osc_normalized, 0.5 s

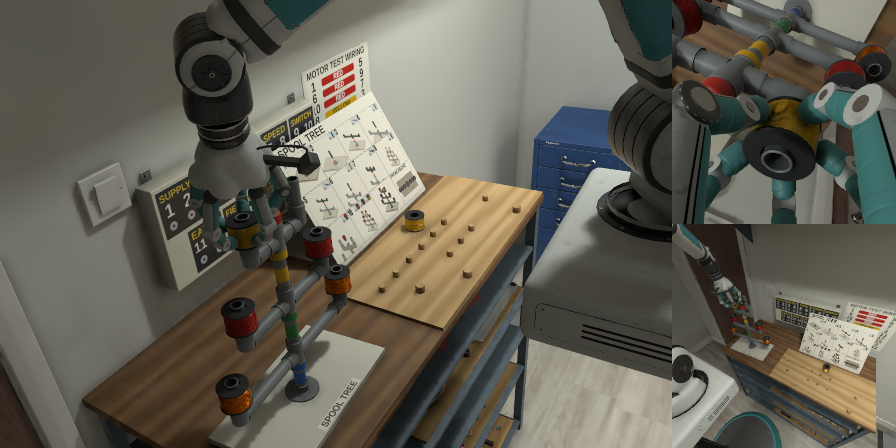R 527 259 373, 18 -18 -97, 55 84 -5, 42, tips 0 -29 146, 28 -9 146, 17 24 146, -17 23 146, -29 -9 146. Base. Camera 12 757 767, 51 -70 -50, -84 -54 -10

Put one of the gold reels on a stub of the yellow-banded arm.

[-0.005, 0.002, -0.018, 0.000, 0.000, 0.000, 0.65, 0.000, -0.034, 0.013, 0.042, -0.017, 0.023, 0.027, 0.038, 0.023, -0.021, 0.037, 0.019, -0.038, -0.016, 0.016, 0.000, 0.000, 0.000]
